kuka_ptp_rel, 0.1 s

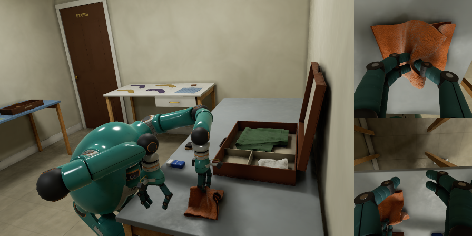R joints 137 91 -82 120 -66 96 55, 432 -254 930, 0 -1 -100, -100 -8 0, 47, tips 0 -33 145, 12 31 147, -12 32 147. L joints 136 36 -83 80 -73 90 -13, 525 -38 878, 0 0 -100, 7 -100 0, 3, tips 0 9 143, 12 -12 145, -12 -10 145. Torso joints 311. Base. Camera 916 -888 1506, -47 82 -31, 88 46 -10

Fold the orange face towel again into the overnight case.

R: GRIP(47.4)
L: PTP_REL {A1 0.79, A2 0.43, A3 0.40, A4 -0.30, A5 0.40, A6 0.81, A7 0.17}
L: GRIP(0.0)
